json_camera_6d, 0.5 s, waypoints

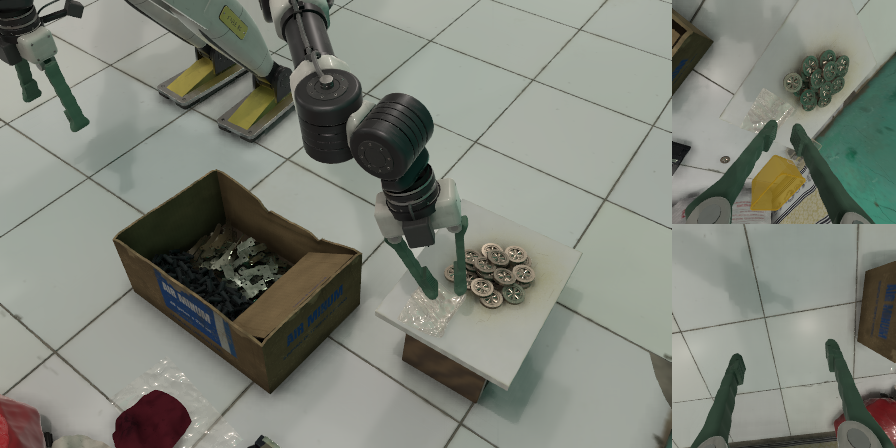R -499 -206 1085, 0 67 75, 80 45 -40, 124. L 148 81 834, 34 72 61, 93 -18 -32, 22. Camera 900, 0 -67 -74
{"right": {"position": [-0.499, -0.206, 1.085], "rotation": [0.605, -0.594, 0.530, 0.796, 0.450, -0.404], "gripper": 0.124}, "left": {"position": [0.148, 0.081, 0.834], "rotation": [0.116, -0.673, 0.731, 0.932, -0.182, -0.315], "gripper": 0.022}}

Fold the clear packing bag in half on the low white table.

{"right": {"position": [-0.499, -0.206, 1.085], "rotation": [0.605, -0.594, 0.530, 0.796, 0.450, -0.404], "gripper": 0.124}, "left": {"position": [0.141, 0.073, 0.833], "rotation": [-0.233, -0.647, 0.726, 0.939, -0.345, -0.006], "gripper": 0.022}}
